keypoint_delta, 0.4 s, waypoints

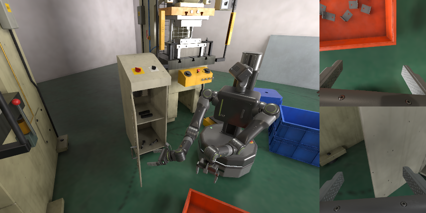R -51 844 781, -88 39 27, 31 2 95, 110. L 306 903 675, 0 100 0, -82 0 57, 110. Camera 1261, 0 49 87, 100 0 0

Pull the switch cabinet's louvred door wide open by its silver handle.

done
